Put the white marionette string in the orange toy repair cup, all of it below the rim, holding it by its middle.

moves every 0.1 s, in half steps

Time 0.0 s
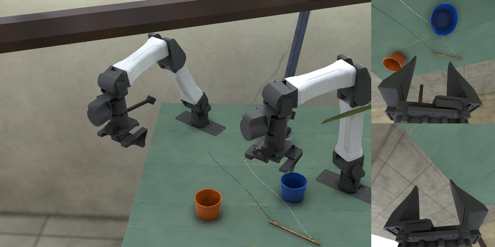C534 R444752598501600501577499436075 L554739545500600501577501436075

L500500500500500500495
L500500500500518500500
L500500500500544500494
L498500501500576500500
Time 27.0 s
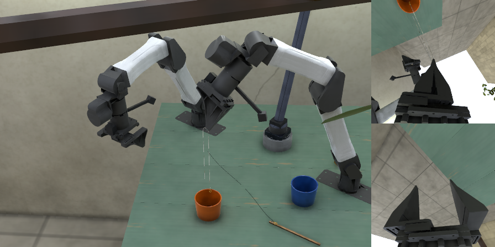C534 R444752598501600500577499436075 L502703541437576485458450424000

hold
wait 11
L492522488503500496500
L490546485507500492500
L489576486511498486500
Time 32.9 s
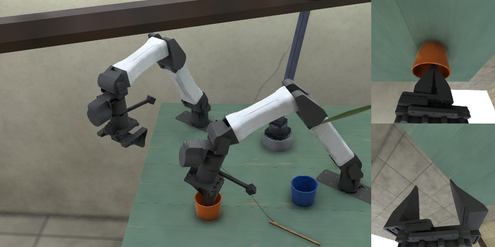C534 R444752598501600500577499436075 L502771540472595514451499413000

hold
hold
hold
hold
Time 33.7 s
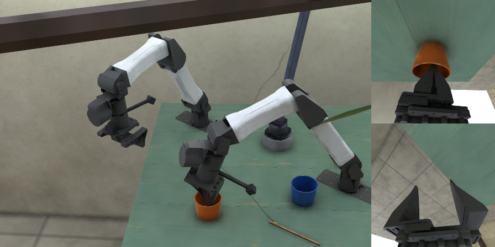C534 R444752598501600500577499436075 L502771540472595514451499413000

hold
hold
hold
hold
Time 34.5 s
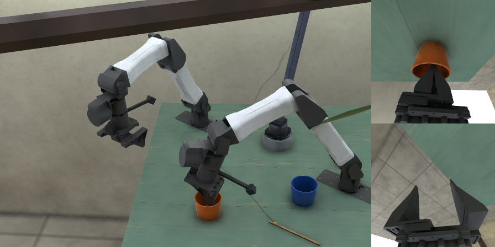C534 R444752598501600500577499436075 L502771540472595514451499413000

hold
L502514499503498496516
hold
hold
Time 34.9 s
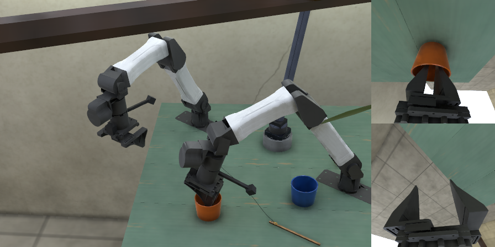C534 R444752598501600500577499436075 L502772540473595514451499413016

L500508500502498499500
hold
L499494498
L502472499
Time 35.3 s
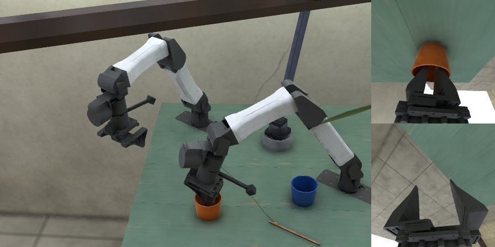C534 R444752598501600500577499436075 L502771540473595514451499413016

L500438500
L497406499
L502382499
L512376503501500502540
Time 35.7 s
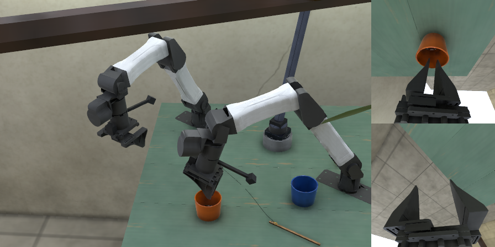C534 R444752598501600500577499436075 L502759540473595514451500413016

L536388510501500502540
L558406514502498499540
L556428515501498502522
L536450510
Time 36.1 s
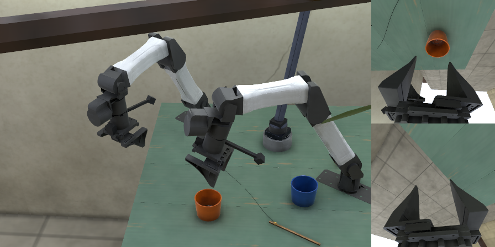C534 R444752598501600500577499436075 L509744541474596515451500413075

hold
L512488503502500499500
hold
hold
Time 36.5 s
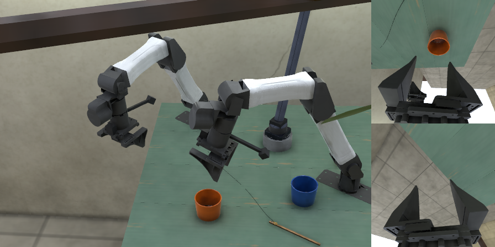C534 R444752598501600500577499436075 L511741542473595515451500413075

hold
L503494501
hold
hold
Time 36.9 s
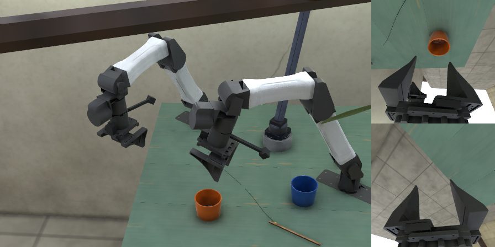C534 R444752598501600500577499436075 L511741542474595515451500413075

hold
hold
hold
hold
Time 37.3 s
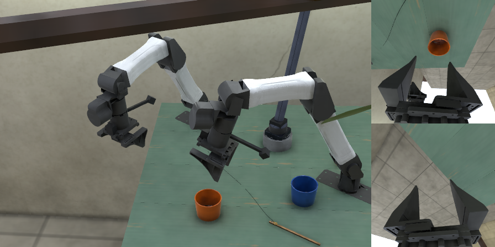C534 R444752598501600500577499436075 L511741542474595515451500413075

hold
hold
hold
hold
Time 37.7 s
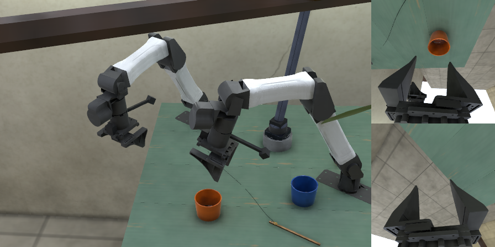C534 R444752598501600500577499436075 L511741542474595515451500413075

hold
hold
hold
hold
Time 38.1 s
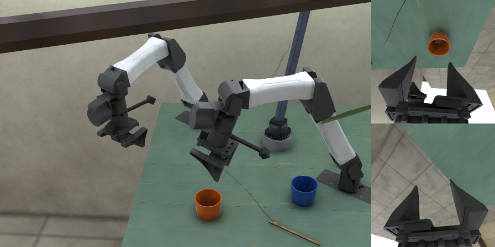C534 R444752598501600500577499436075 L511741542474595515451500413075

hold
hold
hold
hold
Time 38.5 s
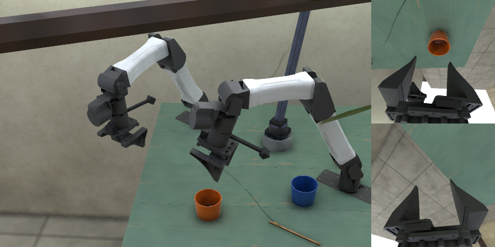C534 R444752598501600500577499436075 L511741542474595515451500413075

hold
hold
hold
hold
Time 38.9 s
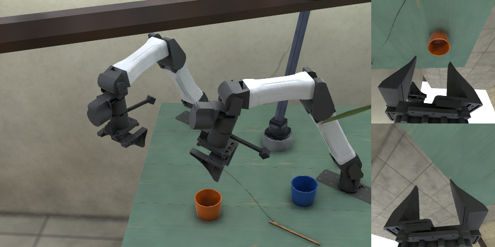C534 R444752598501600500577499436075 L511741542474595515451500413075

hold
hold
hold
hold
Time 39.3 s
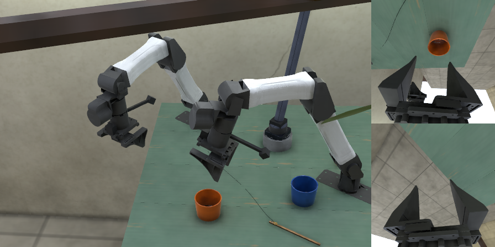C534 R444752598501600500577499436075 L511741542474595515451500413075

hold
hold
hold
hold
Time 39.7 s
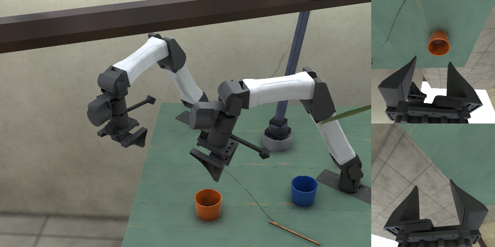C534 R444752598501600500577499436075 L511741542474595515451500413075

hold
hold
hold
hold
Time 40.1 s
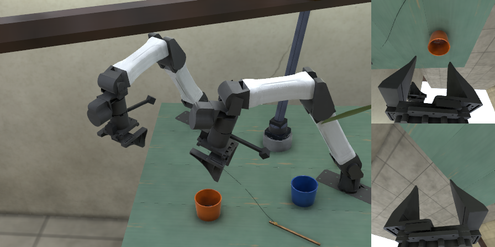C534 R444752598501600500577499436075 L511741542474595515451500413075

hold
hold
hold
hold
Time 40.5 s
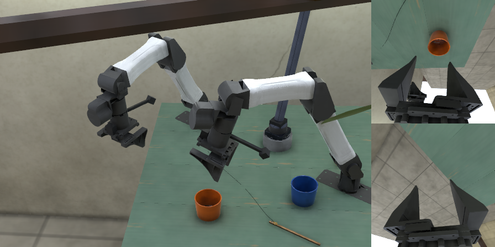C534 R444752598501600500577499436075 L511741542474595515451500413075

done
